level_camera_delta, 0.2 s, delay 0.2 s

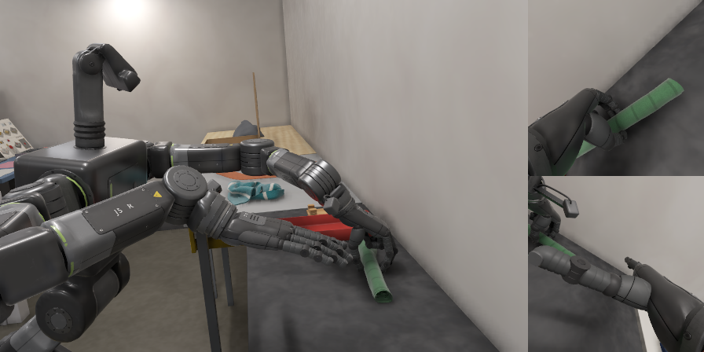R 15 327 629, 30 95 -3, 95 -30 -12, 96, tips 122 2 29, 26 144 97, 5 145 109, -17 138 105, -40 123 85. L 201 432 869, -1 100 0, -100 -1 10, 32, tips 15 -22 124, 24 -68 126, 7 -70 125, -10 -41 66, -22 -39 60. Base. Camera 1269, -2 24 97, 100 9 0

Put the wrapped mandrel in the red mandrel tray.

R500500500t500500500i500500500m500500500r500500500l500500500 L500500500500500500480t500494500i500508500m500506500r500500500l501500499 B500500500
